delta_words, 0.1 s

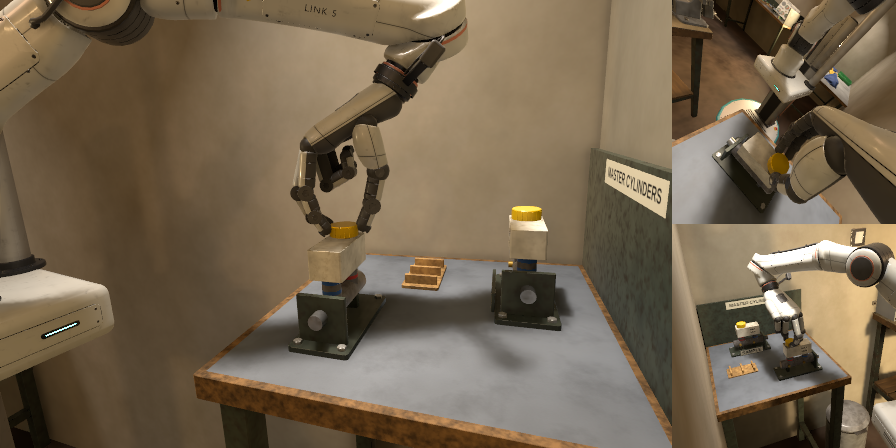R 3 126 585, 0 100 -1, -100 0 10, 34, tips 21 38 176, 33 93 178, 8 93 177, -15 61 79, -31 60 72. Base. Camera 277, -1 22 98, 100 6 0

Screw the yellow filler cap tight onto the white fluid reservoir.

R away 1 cw 17 close 15t502515496i499493499m501494498r500501500l501499500
